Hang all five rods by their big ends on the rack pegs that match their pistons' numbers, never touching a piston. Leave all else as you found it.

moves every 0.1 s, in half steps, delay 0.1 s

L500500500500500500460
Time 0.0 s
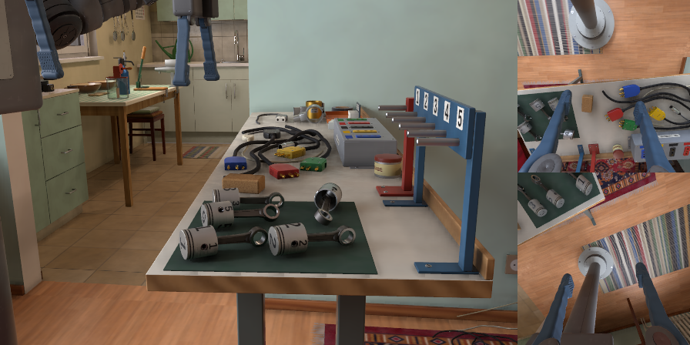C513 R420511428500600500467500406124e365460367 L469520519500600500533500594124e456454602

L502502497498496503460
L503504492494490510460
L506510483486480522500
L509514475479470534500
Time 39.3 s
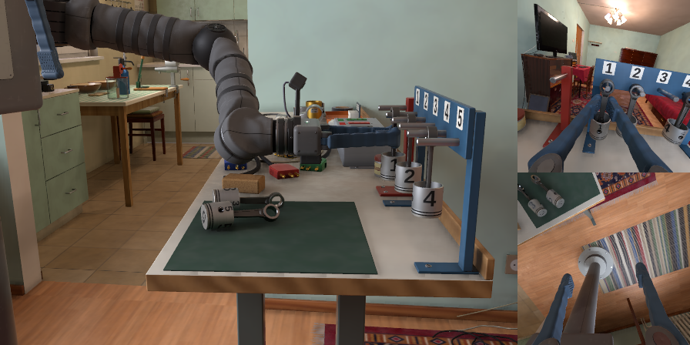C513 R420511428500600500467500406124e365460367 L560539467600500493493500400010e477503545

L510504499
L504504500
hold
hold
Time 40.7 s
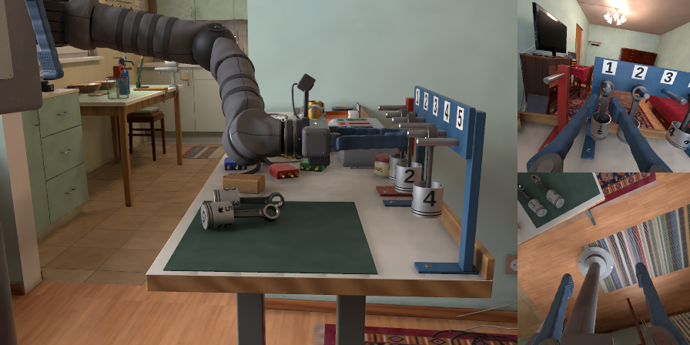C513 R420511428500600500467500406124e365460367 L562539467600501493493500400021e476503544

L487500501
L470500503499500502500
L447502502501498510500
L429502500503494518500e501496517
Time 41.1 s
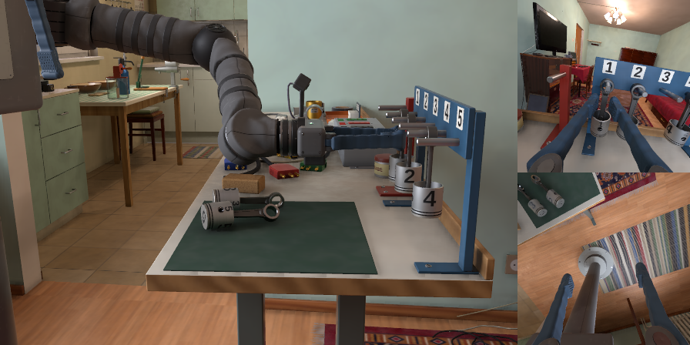C513 R420511428500600500467500406124e365460367 L558539467600502493493500400021e477503546

L421504498503490533500e502490508
L420504495506484544500
L424506490507482554500
L425506484508482562500
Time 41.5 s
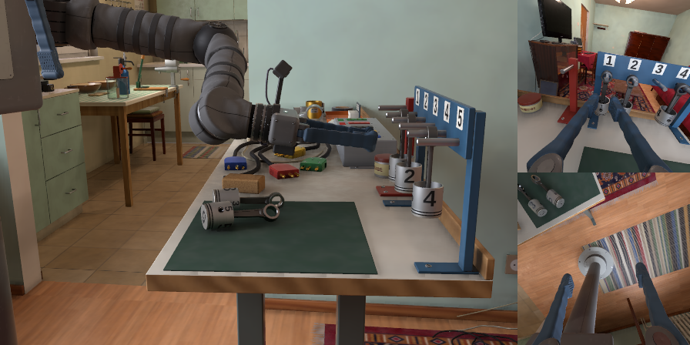C513 R420511428500600500467500406124e365460367 L545540467597524500500502400021e477501547

L427506481509482565500
L427506478509480565500
L425506477509480565500e497472437
L425506477509480565500
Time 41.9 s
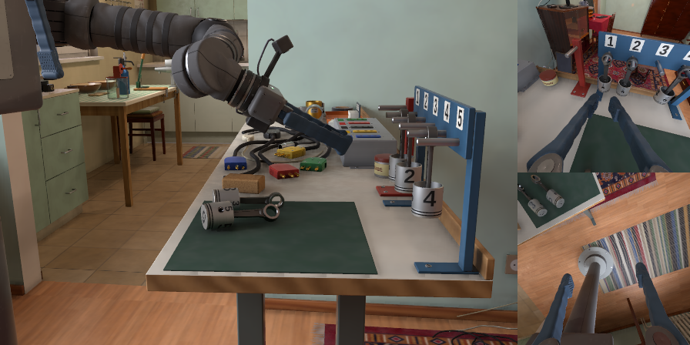C513 R420511428500600500467500406124e365460367 L533541464582556512509509401021e477499539

L427504478508480566500
L427506478508480566500
L426506479508480566500
L425508481509482565500
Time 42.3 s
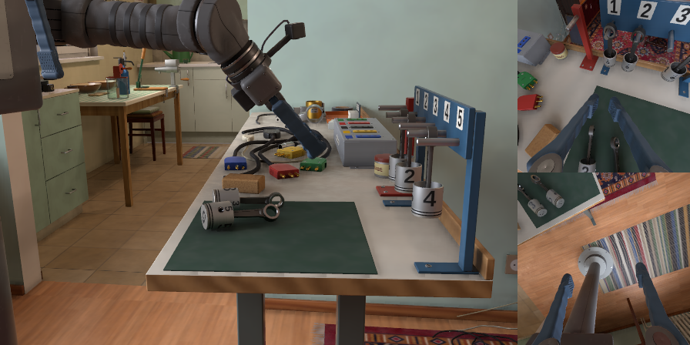C513 R420511428500600500467500406124e365460367 L520542460554581523515518403021e475493528

L427510485509482565500
L429514489507480564500
L433520494507480564500
L437526499506480563500
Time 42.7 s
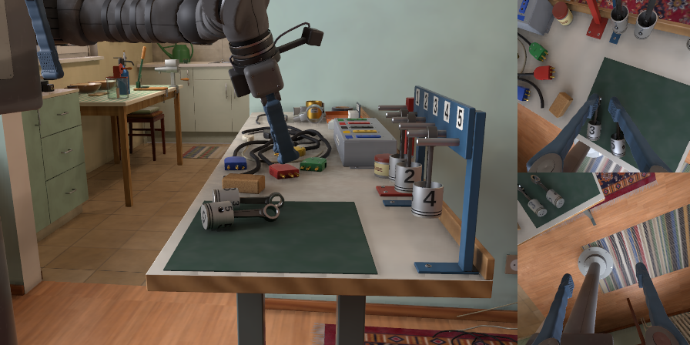C513 R420511428500600500467500406124e365460367 L509545459518593532517529406021e472488517

L448534503504482557500
L460540508504486547500
L472538511503492530500
L485530509502496515500
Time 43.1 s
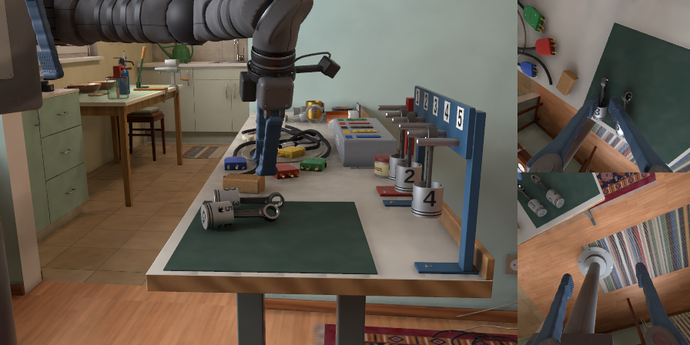C513 R420511428500600500467500406124e365460367 L501551460488593535515537408021e469490510

L491518506
hold
hold
hold
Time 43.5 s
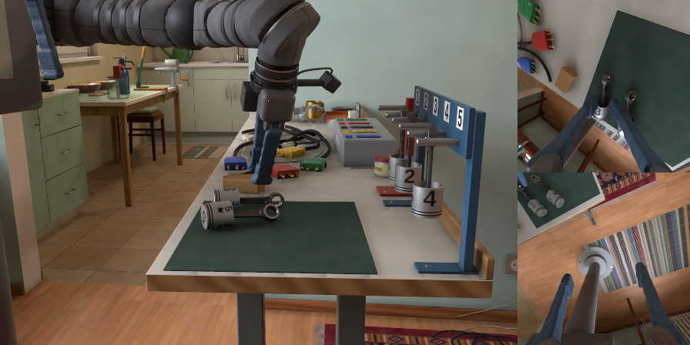C513 R420511428500600500467500406124e365460367 L500553460486592536515538408021e469491510

hold
L500512504
L496526510
L494546517
L491558522
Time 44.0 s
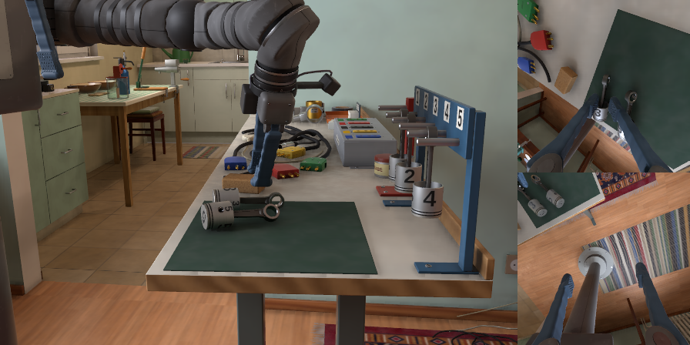C513 R420511428500600500467500406124e365460367 L500556461486592536515538408021e470493512

L490558527
L491548530
L490530534
L492516535
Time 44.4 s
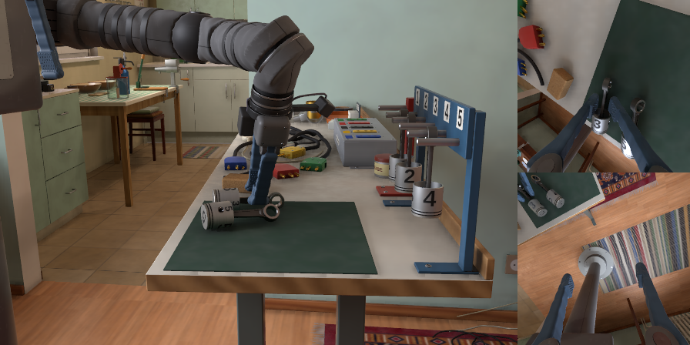C513 R420511428500600500467500406124e365460367 L498564466486592536515538409021e472499519

L493506533
L493504526
L495500516
hold
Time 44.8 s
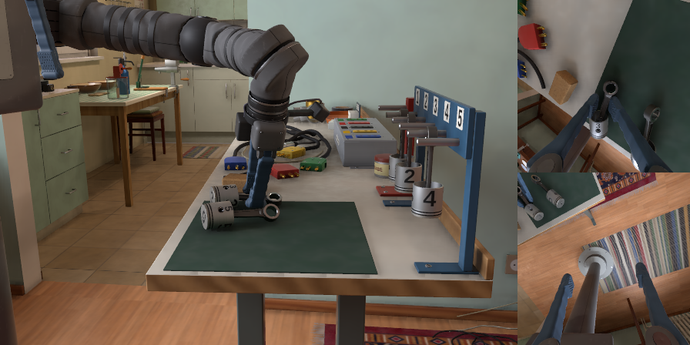C513 R420511428500600500467500406124e365460367 L497566471486592535515537408021e474499525

hold
hold
L502500501500500500479
hold
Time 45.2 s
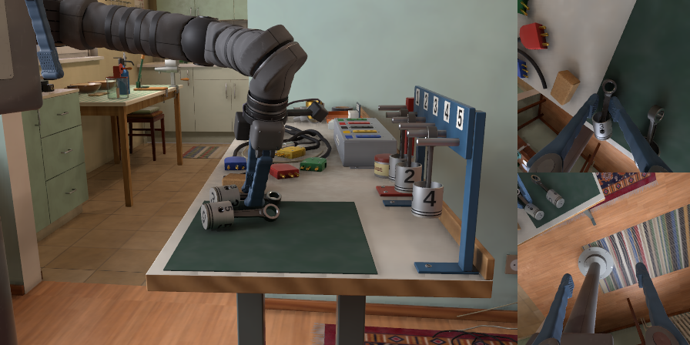C513 R420511428500600500467500406124e365460367 L497566471486592536515537408021e474499525

hold
hold
hold
hold
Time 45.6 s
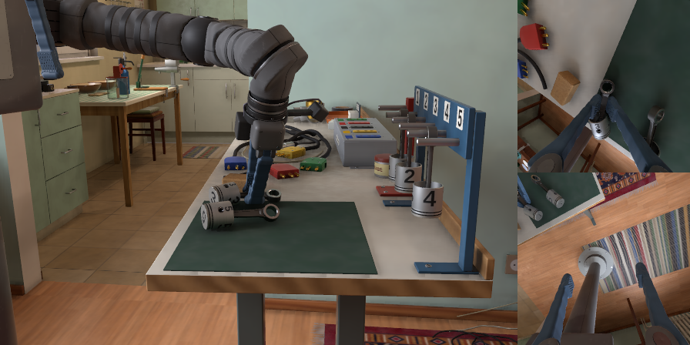C513 R420511428500600500467500406124e365460367 L497566472486592535515537408010e474499525

hold
hold
L500486500
L501472498
L505450496499502490500
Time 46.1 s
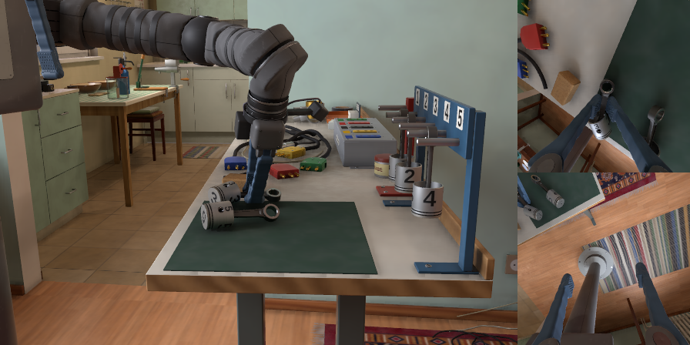C513 R420511428500600500467500406124e365460367 L497564472486592535515537408010e474498525

L510436492497504482500
L521430485497510467500
L529436480496512457500
L539444472496514450500
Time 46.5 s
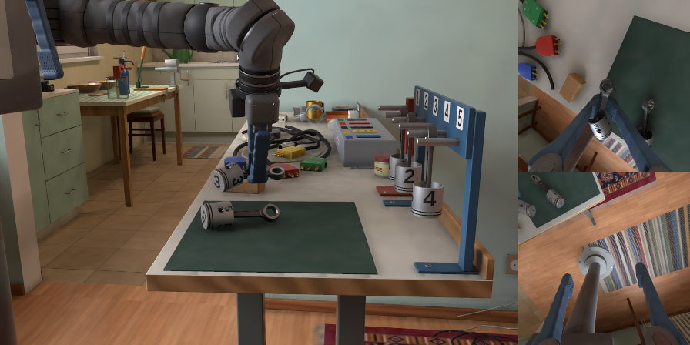C513 R420511428500600500467500406124e365460367 L500554470503594534516533407010e475491528

L547450466495516447500
L552458462494516445500
L557462458493518444500e497514493
L559466454494518442500
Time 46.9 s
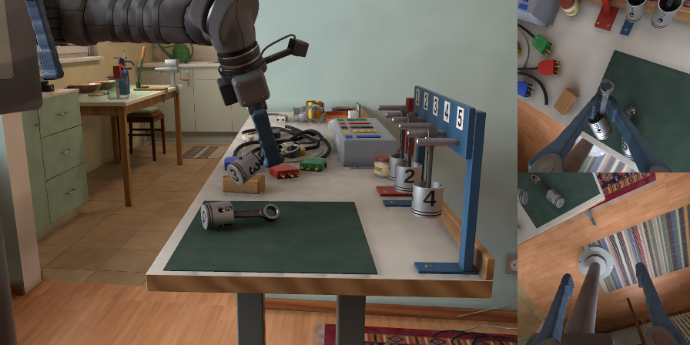C513 R420511428500600500467500406124e365460367 L508546464534589529517525405010e475490527

L560470453494518442500
L558474452494518442500
L558478452494518442500
L558482452494518442500
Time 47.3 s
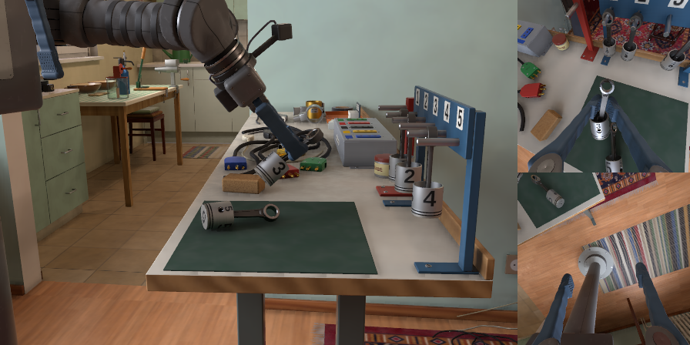C513 R420511428500600500467500406124e365460367 L518542456564574521514516402010e474494525

L560486450492518441500
L558490452492518441500
L557492453491520443500
L558492456491520443500
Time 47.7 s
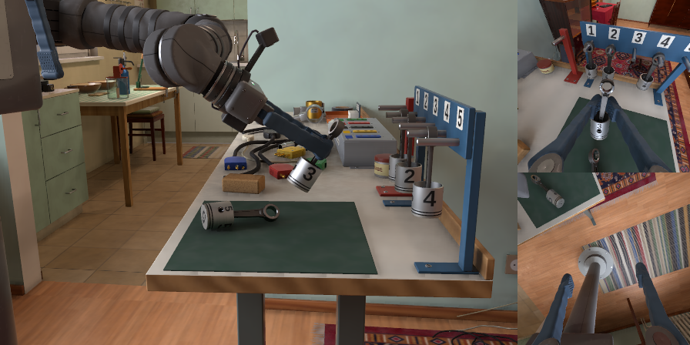C513 R420511428500600500467500406124e365460367 L528540447587549512509508401010e473499523

L559494459493520444500
L559496462494520442500
L560496464494520445500
L557496472495520452500
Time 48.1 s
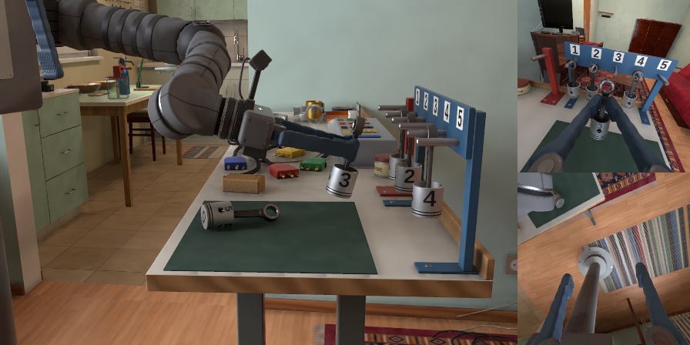C513 R420511428500600500467500406124e365460367 L538539441598518501500502400010e471503520

L555498480496516462500e493506484
L542498489497512475500
L529498495
L517498499
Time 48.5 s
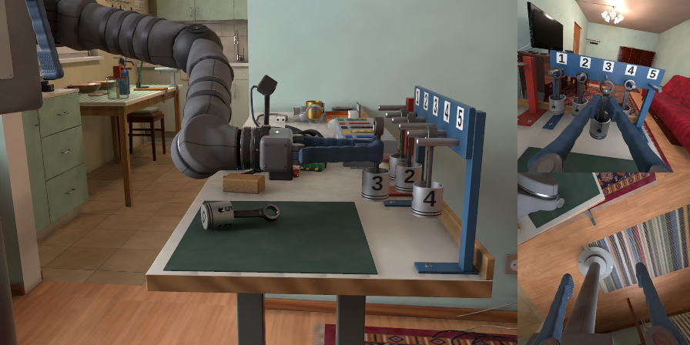C513 R420511428500600500467500406124e365460367 L546538438600501493493500400010e470504518

hold
hold
hold
L507500500
L515502498
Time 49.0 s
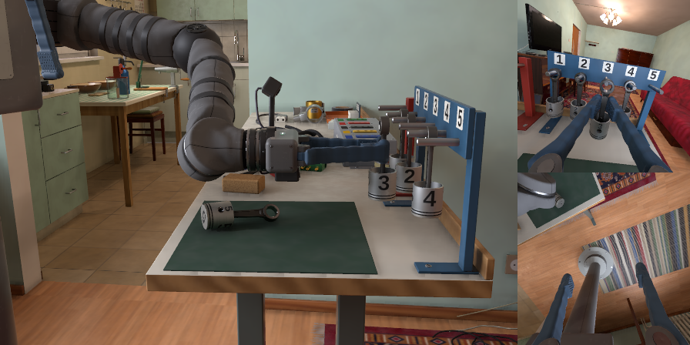C513 R420511428500600500467500406124e365460367 L547538438600500493493500400010e470503518

L527502498501500503500
L539500498
L544500497
L547500496
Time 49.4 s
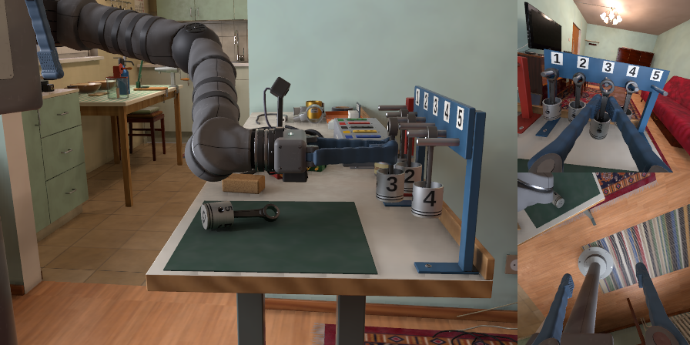C513 R420511428500600500467500406124e365460367 L552538437600501493493500400010e470503516

L542502498
L532502499
L520504498
L510504499
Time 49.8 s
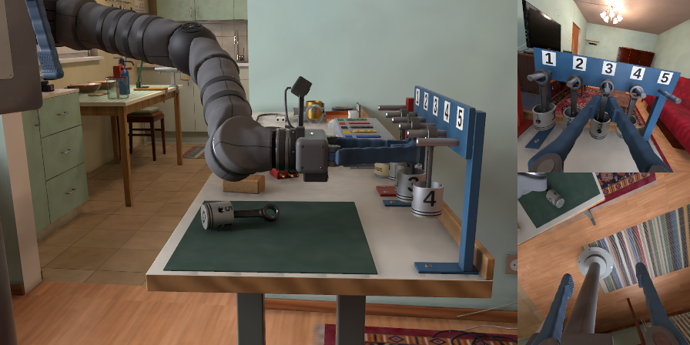C513 R420511428500600500467500406124e365460367 L558539437600501493493500400010e469503513

hold
hold
hold
L500500500500500500511
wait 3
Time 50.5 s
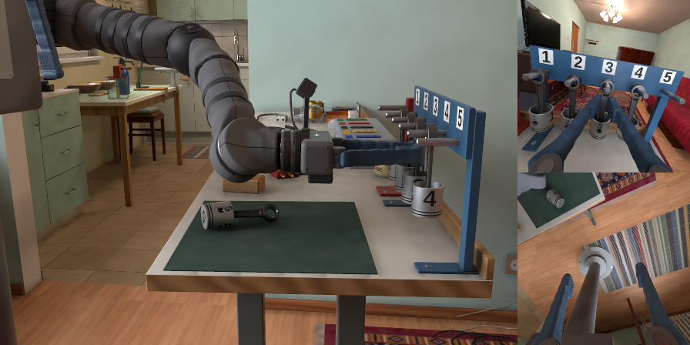C513 R420511428500600500467500406124e365460367 L559539437600502493493500400010e468503513

hold
hold
hold
hold
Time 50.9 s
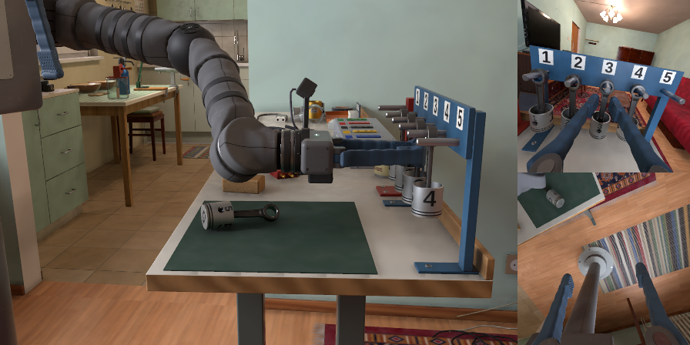C513 R420511428500600500467500406124e365460367 L559539437600501493493500400021e468503513

L489502503
L475502503
L453502504500498507500
L437502503500496514500e512486522
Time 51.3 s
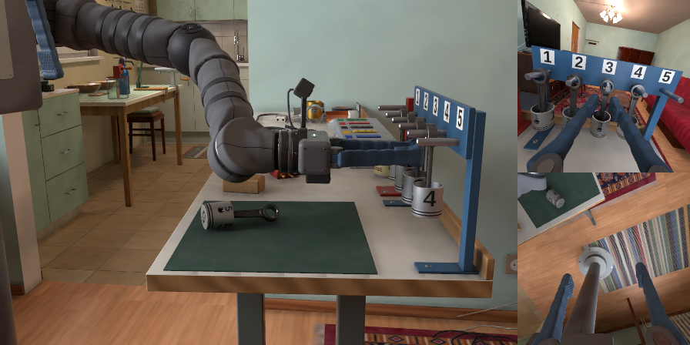C513 R420511428500600500467500406124e365460367 L557540437600502493493500400021e469503515

L430502503499492528500
L430504506501488540500
L433506505500486552500
L433506505502484558500
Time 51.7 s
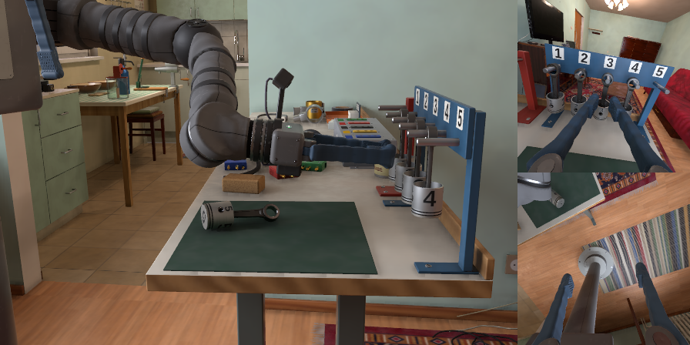C513 R420511428500600500467500406124e365460367 L545540438598518497497499400021e471500518

L434504504501484559500
L432504503500484561500
L432504503501484562500
L431504504501484562500e495472478
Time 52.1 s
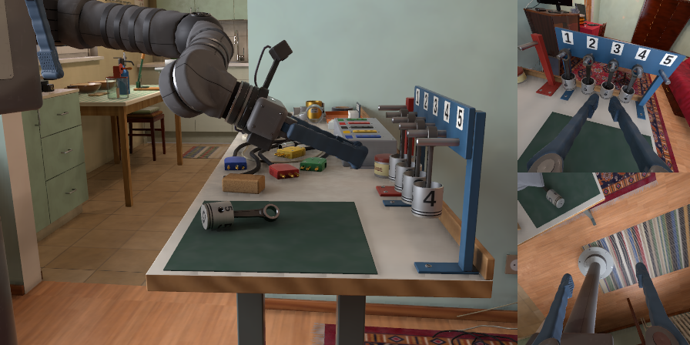C513 R420511428500600500467500406124e365460367 L535541439587550505506500400021e472497518

L430506506501484562500
L430504506500482564500
L430506506500482564500
L430506506500482564500
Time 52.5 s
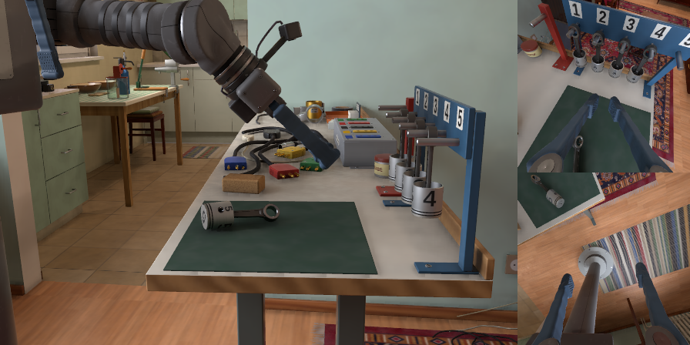C513 R420511428500600500467500406124e365460367 L523541440563576513514504401021e471492514

L432508507500482561500
L434508508500482561500
L435512509500482561500
L438516508500484561500
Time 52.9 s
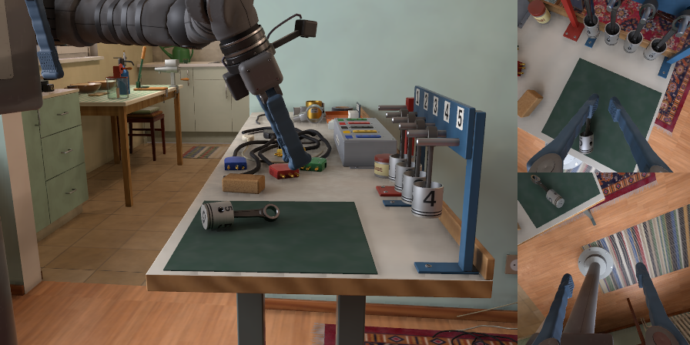C513 R420511428500600500467500406124e365460367 L512543442531593518522511403021e469489509

L441522511498484560500
L446528511499484558500
L455534512499484551500
L463538510498486541500
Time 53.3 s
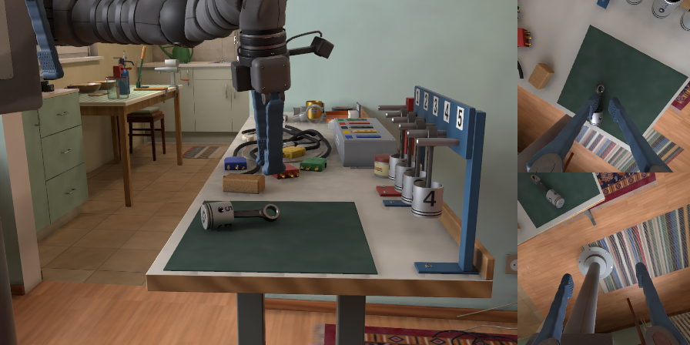C513 R420511428500600500467500406124e365460367 L503547444496598519526519405021e466490504

L477534507499492525500
L487526506
L493516503
hold
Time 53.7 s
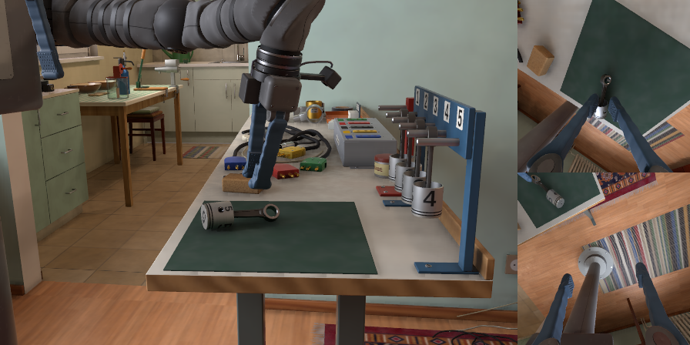C513 R420511428500600500467500406124e365460367 L498552445481597517527522406021e465493503

hold
hold
L499514502503500502500
L495530504505500503500
